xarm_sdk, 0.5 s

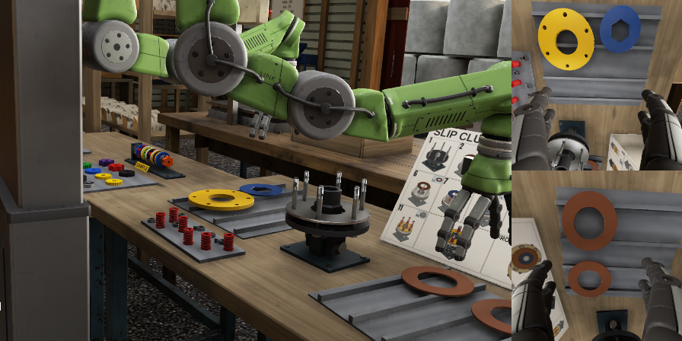R 525 -359 948, 0 5 -100, -100 -7 -1, 126, tips 18 -74 147, 18 74 146, -18 74 146, -18 -74 147. L 514 254 1033, 0 -2 -100, 99 14 0, 126, tips 18 74 147, 18 -74 147, -18 -74 146, -18 75 147. Base. Camera -261 -940 1250, 50 84 -22, 87 -50 6
right.set_servo_cartesian([525.2, -358.8, 947.5, -179.7, 2.8, -85.8])
right.set_gripper_position(850)
right.move_thumb(18.2, -73.7, 146.8)
right.move_index(18.4, 74.0, 146.4)
right.move_middle(-18.4, 73.8, 146.2)
right.move_ring(-18.4, -74.1, 146.9)
left.set_servo_cartesian([514.1, 253.6, 1033.4, -179.9, 0.9, 98.1])
left.set_gripper_position(850)
left.move_thumb(18.3, 74.2, 146.8)
left.move_index(18.4, -74.2, 146.9)
left.move_middle(-18.4, -73.9, 146.4)
left.move_ring(-18.4, 74.5, 146.5)
base.move(0.0, 0.0, 0.0)

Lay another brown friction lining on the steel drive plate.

right.set_servo_cartesian([546.3, -425.7, 896.9, -179.8, 0.0, -87.1])
right.set_gripper_position(848)
right.move_thumb(18.2, -73.4, 146.7)
right.move_index(18.4, 74.0, 146.5)
right.move_middle(-18.4, 74.6, 146.2)
right.move_ring(-18.4, -74.0, 147.0)
left.set_servo_cartesian([518.9, 263.0, 1034.4, -180.0, 0.1, 98.0])
left.move_thumb(18.2, 74.2, 146.8)
left.move_index(18.4, -74.1, 146.5)
left.move_middle(-18.4, -74.6, 146.6)
left.move_ring(-18.4, 74.6, 146.5)
base.move(0.0, -0.2, 0.0)
